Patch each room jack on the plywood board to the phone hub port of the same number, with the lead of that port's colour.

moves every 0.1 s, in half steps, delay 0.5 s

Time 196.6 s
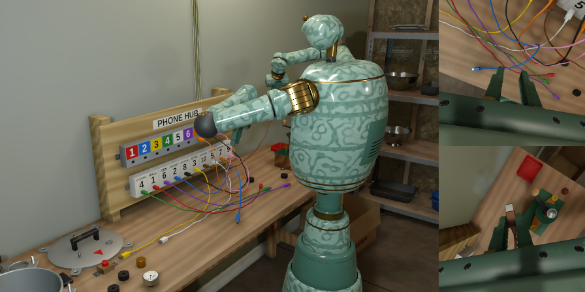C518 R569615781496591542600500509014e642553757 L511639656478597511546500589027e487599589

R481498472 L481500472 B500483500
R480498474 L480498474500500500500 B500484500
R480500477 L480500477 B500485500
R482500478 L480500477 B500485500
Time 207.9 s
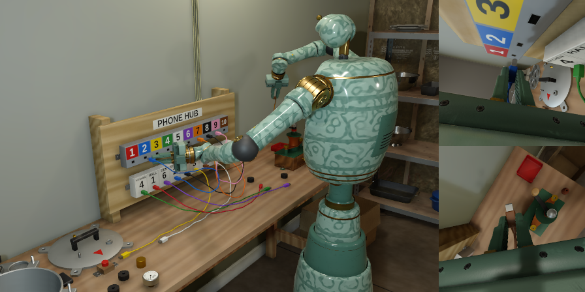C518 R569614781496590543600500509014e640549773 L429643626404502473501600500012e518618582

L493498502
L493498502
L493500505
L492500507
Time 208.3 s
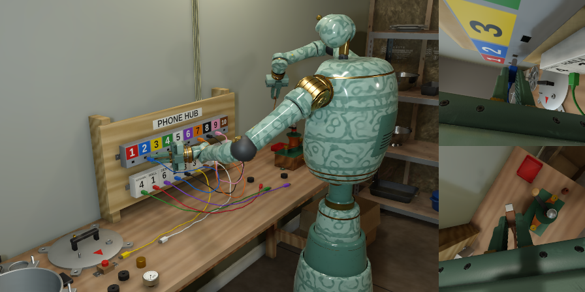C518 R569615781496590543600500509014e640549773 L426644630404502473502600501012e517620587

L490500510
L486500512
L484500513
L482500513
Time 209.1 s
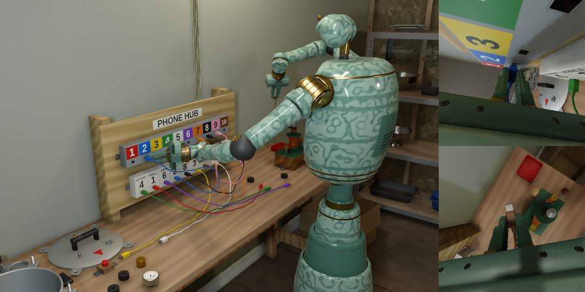C518 R569614780496590543600500509014e640549773 L424644631404501472501600500012e517621591

hold
hold
L491500505e493488489
L500500497
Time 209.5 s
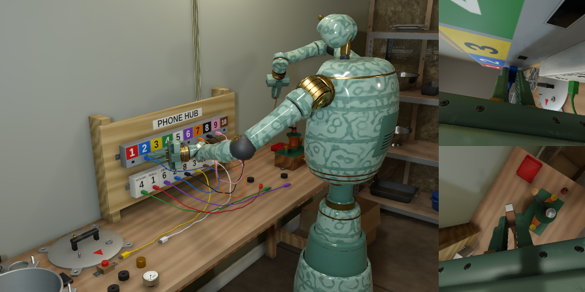C518 R570614780496590543600500509014e640549773 L423644632404501471501600500012e516621593

L501500498
hold
hold
hold
hold
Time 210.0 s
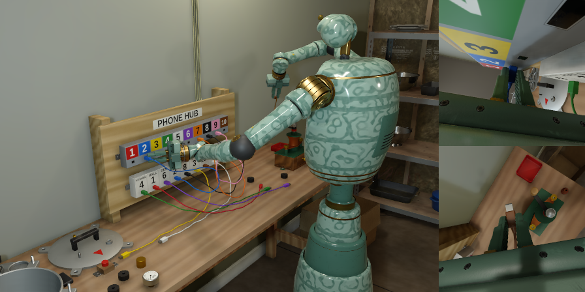C518 R569614781496590543600500509014e640550773 L423644632404501471501600501012e516620592

hold
L504500498
hold
L505500497
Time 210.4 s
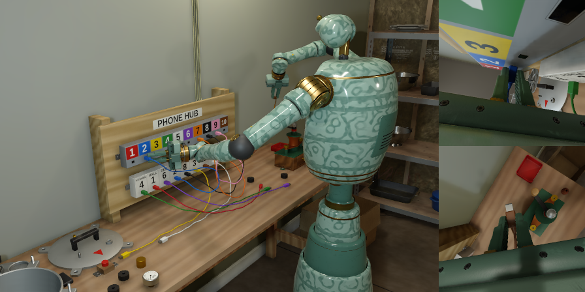C518 R569614781496590543600500509014e640550773 L423644632404501473501600501012e516620591

hold
hold
L501498498500500500500
hold
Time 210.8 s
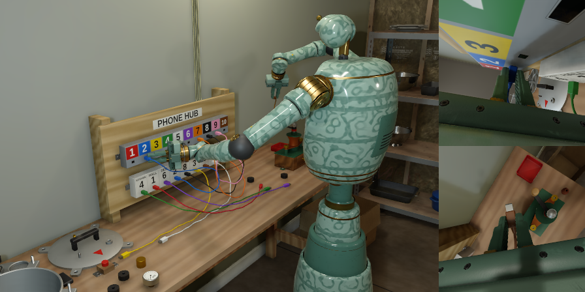C518 R569615781496590543600500509014e640550773 L423644632404501473501600501012e516620591

hold
hold
L501498498
hold
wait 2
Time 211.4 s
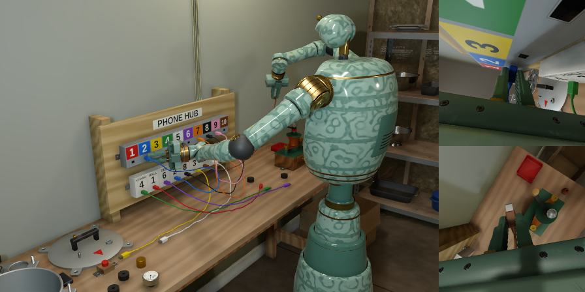C518 R569615781496590543600500509014e640550773 L423644632404502473501600501012e516620591

L501498498500500500514
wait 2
L500500500
L503500500
L516498502
L532496505
L556492514501502498500
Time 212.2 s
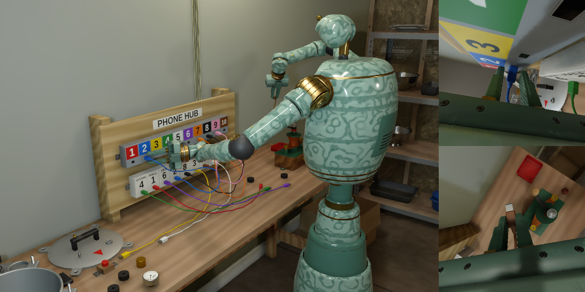C518 R569615781496590543600500509014e640550773 L423644632404502473502600501026e516620590

L575488521506506492500
L584486523513512477500
L584486523519516464500
L590484528522520453500e504468447
L598484532524522447500e500460452
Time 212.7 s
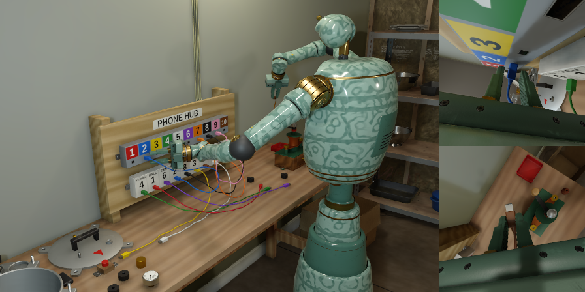C518 R569615781496590542600500509014e640550773 L428644633404502474502600501026e518621588

L605482532520522442500e499462463
L608484535517522440500e497468475
L615492538516522438500e494474485
L620502545513524442500
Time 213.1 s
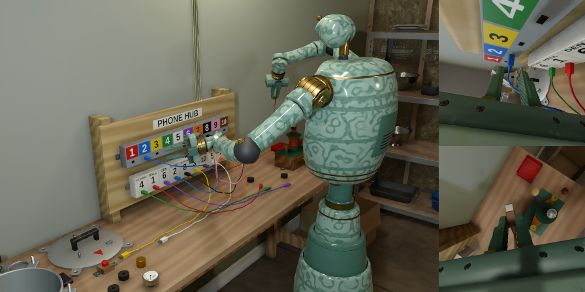C518 R569615781496590542600500509014e640550773 L446641638404523484522597511026e520618577

L624518550511528447500
L623532554509530453500
L623542557506532457500
L622546556506532461500
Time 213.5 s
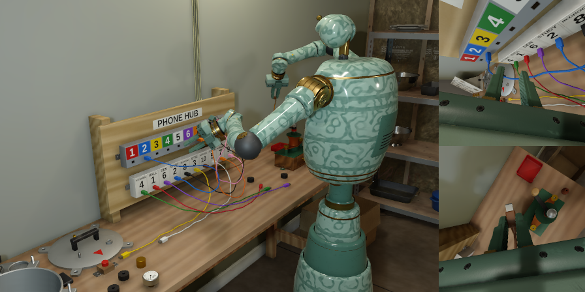C518 R569614781496590543600500509014e640550773 L468638646421561505561577517026e520610571

L620548557503532461500
L620548557501532463500
L618550558501532467500e516558554
L615552558500532472500e525564556
